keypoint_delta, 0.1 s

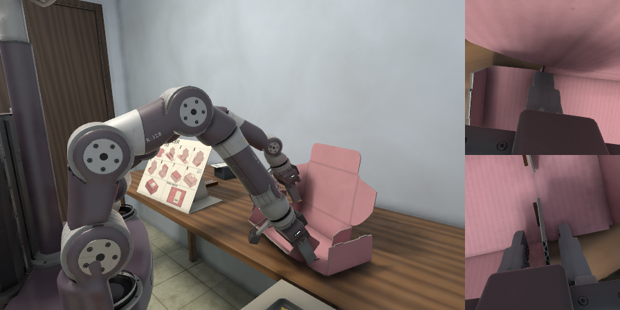R 180 408 660, 49 85 19, 35 0 -94, 36. L 215 355 927, 42 89 16, 35 0 -94, 0. Base. Camera 446, -1 20 98, 100 3 0

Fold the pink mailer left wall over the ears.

R501501501500501500500501500 L498516499499500497494501505 B500500500
